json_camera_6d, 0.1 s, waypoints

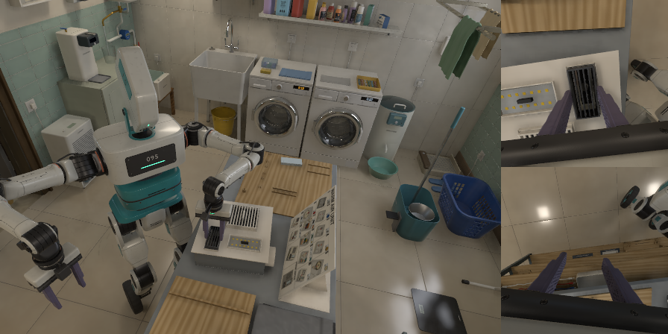R -549 384 942, -6 79 61, 49 -51 71, 71. L -145 272 1233, -7 79 62, -99 -13 6, 49. Base. Camera 1105, 7 -79 -61
{"right": {"position": [-0.549, 0.384, 0.942], "rotation": [-0.871, -0.345, 0.351, 0.488, -0.512, 0.707], "gripper": 0.071}, "left": {"position": [-0.145, 0.272, 1.233], "rotation": [-0.121, 0.606, -0.786, -0.990, -0.126, 0.056], "gripper": 0.049}, "base": [0.000, 0.000, 0.000]}

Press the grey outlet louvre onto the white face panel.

{"right": {"position": [-0.550, 0.384, 0.942], "rotation": [-0.867, -0.355, 0.351, 0.494, -0.510, 0.704], "gripper": 0.071}, "left": {"position": [-0.146, 0.282, 1.240], "rotation": [-0.121, 0.606, -0.786, -0.991, -0.125, 0.056], "gripper": 0.039}, "base": [0.000, 0.000, 0.000]}
